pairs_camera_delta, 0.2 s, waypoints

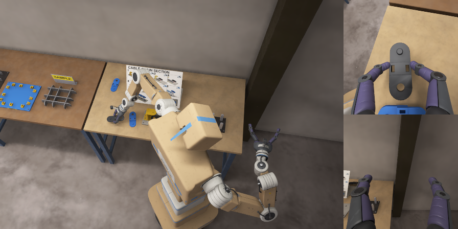R 495 75 1522, 24 -81 54, 97 16 -19, 126, tips 0 -74 146, 0 74 147. L -424 25 2115, -54 46 71, -10 -87 49, 43, tips 0 28 145, 0 -31 146. Base. Camera 1895, -1 -50 -87

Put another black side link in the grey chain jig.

R: position x=+0 y=+0 z=+0 rotation rx=+0.1 ry=+0.0 rz=+0.0 | L: position x=+19 y=+18 z=-9 rotation rx=-0.2 ry=-4.5 rz=-7.8 grip=-15 thumb thumb_x=+0 thumb_y=-34 thumb_z=-15 index index_x=+0 index_y=+49 index_z=-26 | base forward=+0 left=+0 turn_left=+0.0
